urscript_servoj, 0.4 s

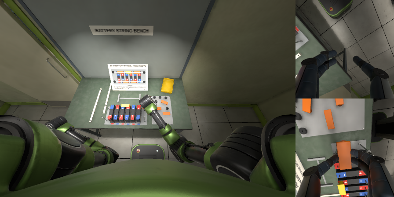R joints -36 3 101 -24 -72 -141, 473 8 1033, -1 0 -100, -100 4 1, 27, tips 0 -22 145, 12 21 147, -12 21 147. L joints 60 -6 113 -39 -97 -109, 197 561 1052, 0 0 -100, -76 64 -1, 40, tips 0 29 146, 12 -28 147, -12 -28 147. Torso joints 845. Base. Head 0 60. Camera 99 1 1834, 50 0 -87, 0 -100 0
servoj([-0.6203, 0.0493, 1.7575, -0.4201, -1.2616, -2.4641]) # right
rq_move(201) # right
set_thumb([0.000, -0.022, 0.145]) # right
set_index([0.012, 0.021, 0.147]) # right
set_middle([-0.012, 0.021, 0.147]) # right
servoj([1.0504, -0.0968, 1.9705, -0.6846, -1.6906, -1.9007]) # left
rq_move(174) # left
set_thumb([0.000, 0.029, 0.146]) # left
set_index([0.012, -0.028, 0.147]) # left
set_middle([-0.012, -0.028, 0.147]) # left
set_torso([0.845])
set_base([0.000, 0.000, 0.0000])
set_head([-0.0014, 1.0478])

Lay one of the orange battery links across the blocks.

servoj([-0.7329, 0.2902, 1.4343, -0.4650, -1.2256, -2.3461]) # right
rq_move(232) # right
set_thumb([0.000, -0.008, 0.140]) # right
set_index([0.012, 0.009, 0.143]) # right
set_middle([-0.012, 0.009, 0.143]) # right
servoj([1.0514, -0.0985, 1.9733, -0.6838, -1.6908, -1.9017]) # left
set_head([-0.0017, 1.0464])
